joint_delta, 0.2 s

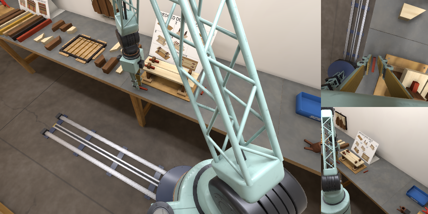R joints -26 47 113 0 20 -41, 667 311 36, 0 0 -100, 92 -39 0, 26. Torso joints 226. Base. Camera 47 206 780, 51 -4 -86, -7 -100 0

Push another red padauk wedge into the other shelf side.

R500507501500490501500 B500500500
